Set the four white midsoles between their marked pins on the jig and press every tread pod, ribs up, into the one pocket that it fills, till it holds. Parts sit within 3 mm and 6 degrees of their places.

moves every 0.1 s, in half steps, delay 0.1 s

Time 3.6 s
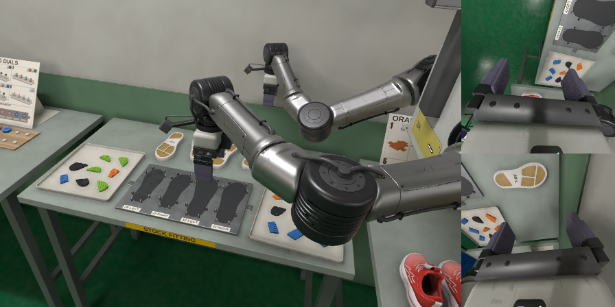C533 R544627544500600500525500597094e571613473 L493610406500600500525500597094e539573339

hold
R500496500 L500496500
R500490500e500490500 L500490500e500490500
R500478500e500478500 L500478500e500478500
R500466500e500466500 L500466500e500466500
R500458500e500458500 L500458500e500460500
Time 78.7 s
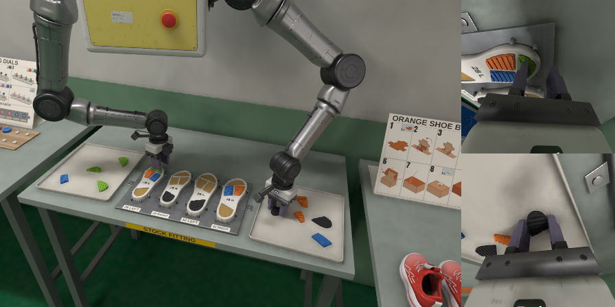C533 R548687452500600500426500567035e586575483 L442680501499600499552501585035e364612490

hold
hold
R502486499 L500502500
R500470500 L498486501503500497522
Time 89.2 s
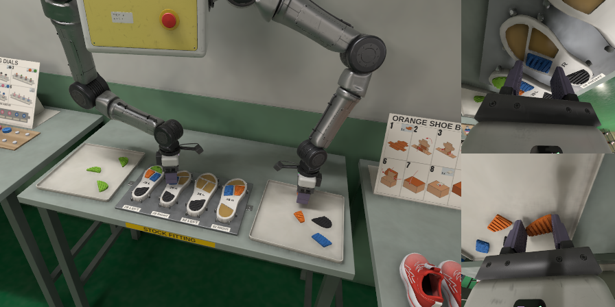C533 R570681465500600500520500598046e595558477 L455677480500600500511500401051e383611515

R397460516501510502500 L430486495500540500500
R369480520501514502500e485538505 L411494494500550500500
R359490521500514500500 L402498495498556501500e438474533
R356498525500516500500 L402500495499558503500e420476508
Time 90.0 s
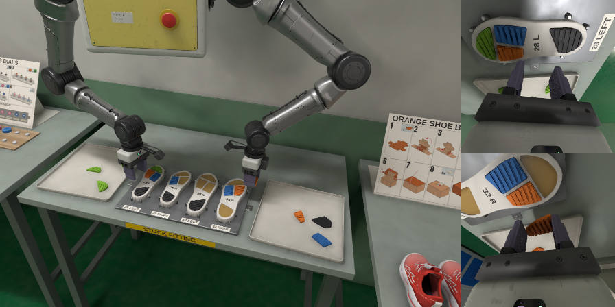C533 R523671472500600500538500593046e586574477 L422673478500600500448500415046e356603520

R359504521500514500500 L404510492500556500500e407460461
R367506520500514500500 L408514493500554500500e419460463
R383508517500514500500 L418516496500548500500e433462469
R414510514500510500500 L442518498500534500500e457474481
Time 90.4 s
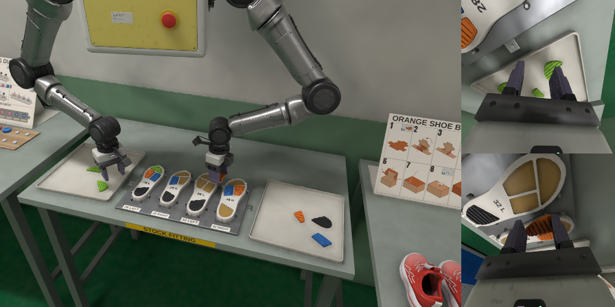C533 R494672476500600500547500588046e569593476 L402675477500600500419500442046e337595513

R445508507501506502500 L465516498500522500500e481484494
R478504504 L487512498e494494502
hold
L500500500500500500500
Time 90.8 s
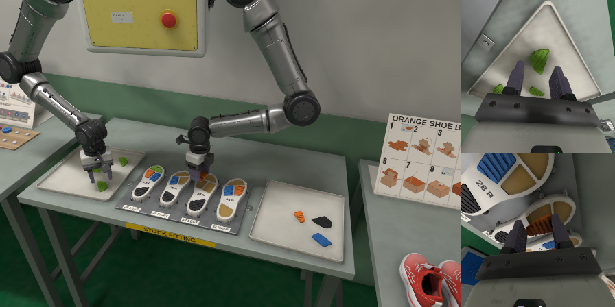C533 R481673478500600500551500586046e558601475 L394678476500600500410500457046e332591511

hold
R500504500 L500504500
R500520500500498500500 L500518500500498500500
R501534502500496500500 L502532499
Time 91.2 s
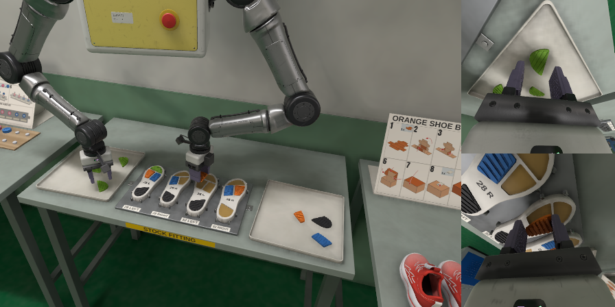C533 R481673478500600500551500586046e558601475 L394678476500600500409500458046e332591511

R500534500 L502536499500498500500
R500524500 L502532499
R498514501 L500522500
R498512501 L500512500500500500472
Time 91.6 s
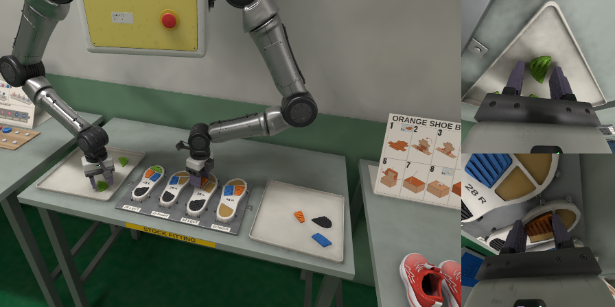C533 R481680478500600500550500587047e556602476 L394685476500600500410500456046e334594510

R500512500 L498506501
R500514500
R502516499
R502518499
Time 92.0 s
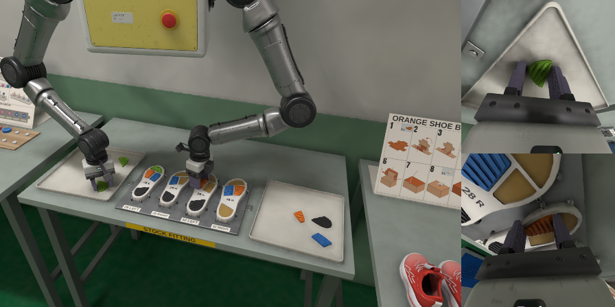C533 R481681478499600501550500587050e556602476 L394687476500600500410500456038e335594509

hold
R500516500500498500510
R500508500500498500508
R502500499
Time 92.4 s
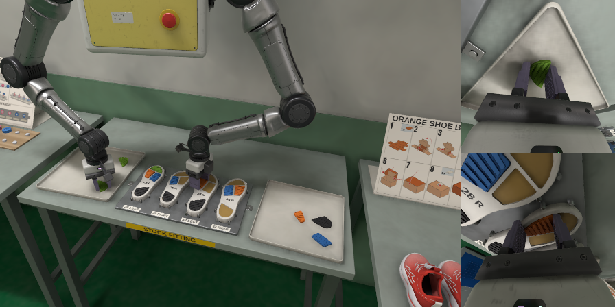C533 R481681478500600500550500587050e555603476 L394687476500600500410500456029e335594510

R502498499
R499498496
hold
hold
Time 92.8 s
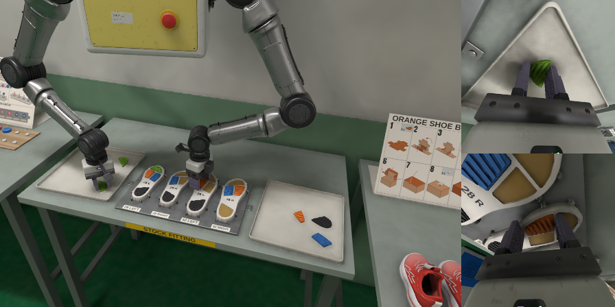C533 R481681478500600500549500587058e556602476 L394687476500600500410500456029e335594510

hold
hold
R500486500 L502486499
R503474501500500500506 L504470501500498500500
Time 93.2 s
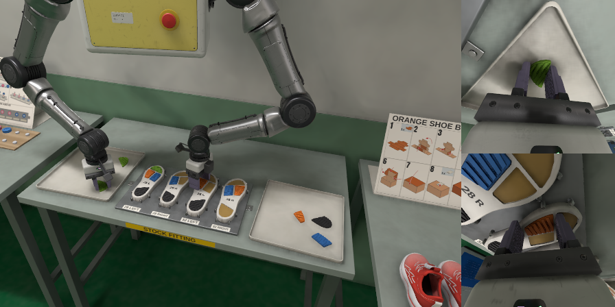C533 R481681478500600500549500587058e556602476 L394687476500600500410500456029e335594510

R513468502500494500500 L515446505500492500500
R532470501500484500500 L532432512500482500500
R563478505500468500500 L563438522500464500500e513508502
R592486507500454500500 L593460532500446500500e539532496
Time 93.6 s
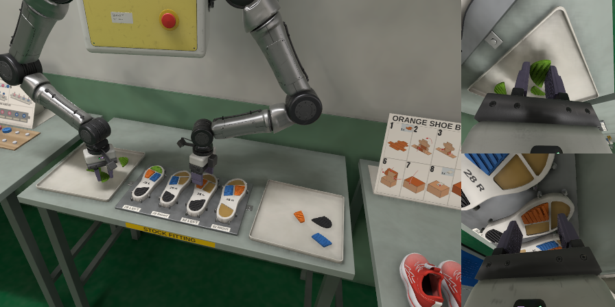C533 R485675478500600500542500591064e560600476 L398675478500600500414500449029e332592510

R614492510500442500500 L617480541502434499500e564550490
R624494508500436500500 L626490544500428500500e579556482
R626496508500434500500 L628496543500424500500e590556478
R627498509500434500500 L629498545500424500500e597554475
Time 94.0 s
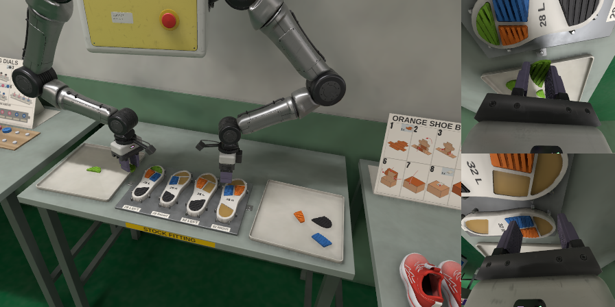C533 R508673480500600500502500600064e576587484 L421671486500600500447500415029e343600508

R624498508500436500500 L626500544502426499500
R626498508500434500500 L629500545502426499500
R626498508500434500500 L629500545500426500500
R625498510500436500500 L626500544500426500500
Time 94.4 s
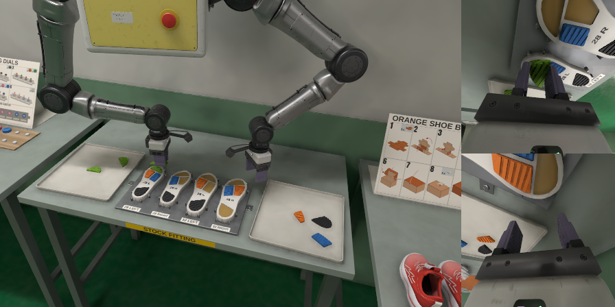C533 R534672482500600500457500590064e589570489 L448671495500600500498500400029e364611502

R618498508500440500500 L617502543500430500500
R605498507500446500500 L605504537502438499500e606512481
R576500504500458500500 L578504527502454499500
R548500504500474500500 L549502518502472499500
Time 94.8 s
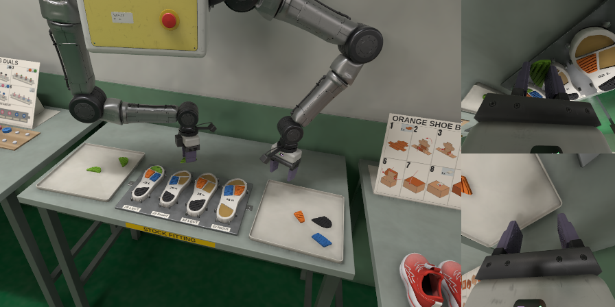C533 R557672483500600500424500565064e596556490 L471672503500600500544500410029e388615496

R519500500500488500500 L520502508500488500500
R504500501
hold
hold
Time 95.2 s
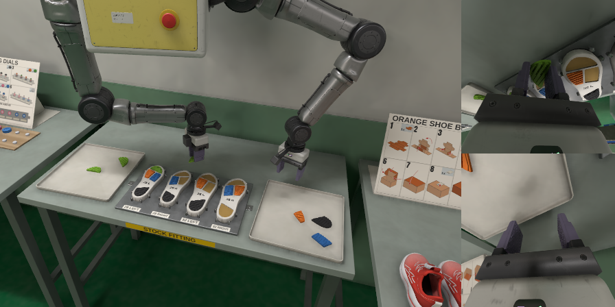C533 R561672484500600500419500559064e597552490 L475672505500600500552500414029e395616495

B500499499
B499496492
B498491478
B496484462
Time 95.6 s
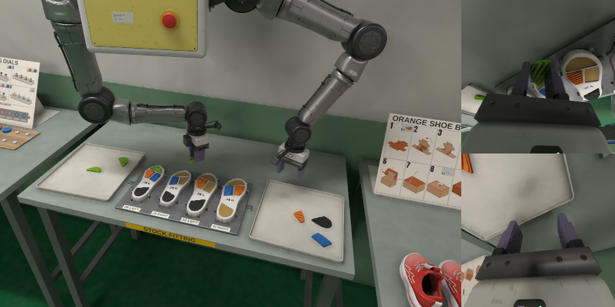C533 R562672482500600500420500560064e597553489 L476672504500600500550500413029e396616495

B495478448
B495472437
B496469429
B497467425
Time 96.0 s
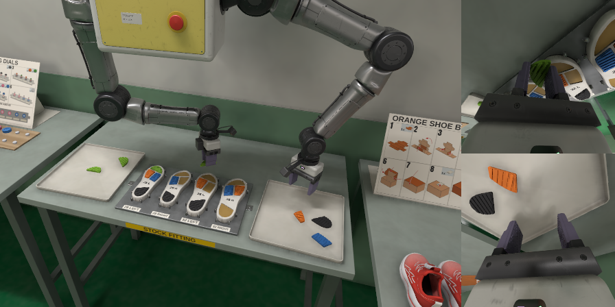C533 R571672462500600500430500572064e606553467 L490672498500600500536500407029e407616500

B499467425
B500468428
B502471435
L497500500 B503476446
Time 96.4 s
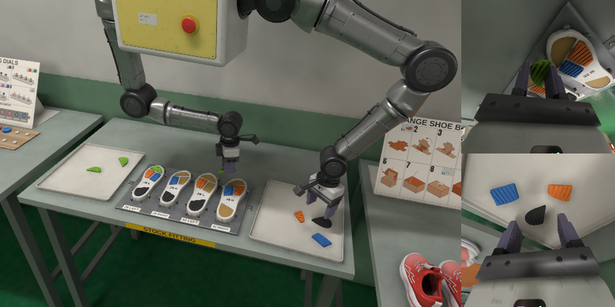C533 R579672436500600500446500584064e614553432 L507672487500600500516500401029e426616507

B503483459
B502490475
hold
hold
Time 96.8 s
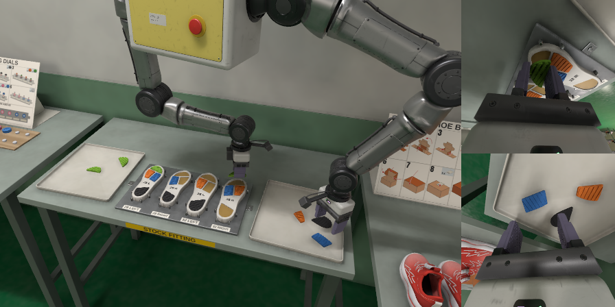C533 R581672423500600500456500590064e616553413 L515672482500600500506500400029e439616511

hold
hold
R501500499
hold
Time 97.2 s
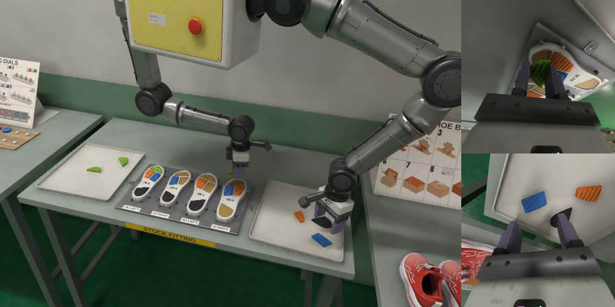C533 R581672424500600500455500590064e616553413 L515672482500600500506500400029e439616511

hold
R494522492500502500500 L498518496500502500500
R491544486500504500500 L497534494
R491554486 L495536493500502500500
R495548493 L497526497
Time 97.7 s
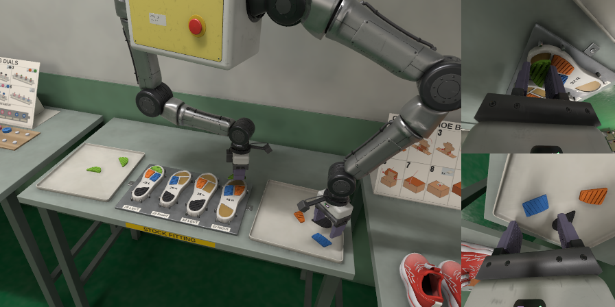C533 R580676422500600500457500590064e614556413 L514675482499600500505500400029e439616510

R499540499 L501516499
R500532500 L500510500
R500522500 L500506500
R500512500 L500506500500502500510
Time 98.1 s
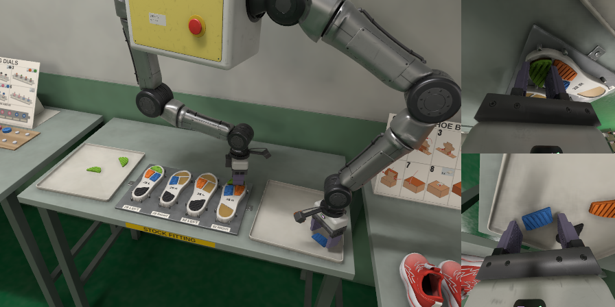C533 R580685421500600500457500590064e612564415 L514679481500600500504500400031e440616510

L501504501500502500508
hold
hold
hold
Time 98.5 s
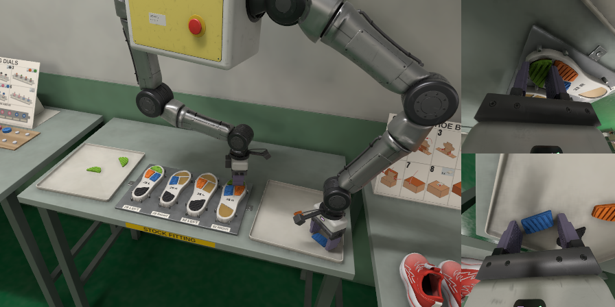C533 R580686421500600500457500590064e611565415 L514680481500600500503500400032e440615510

hold
hold
hold
R501500499500500500472
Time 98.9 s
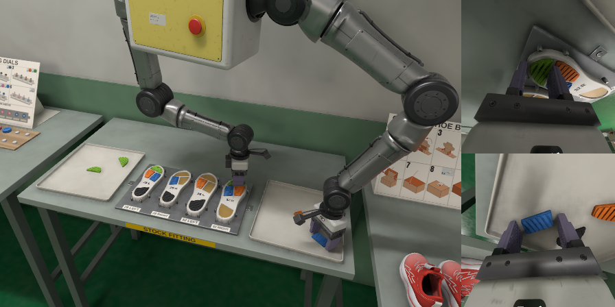C533 R580686422500600500457500590064e611565415 L514680481500600500503500400039e440616510

L500496500
L500490503
L498488514
L496492529
R499502501 L494500530
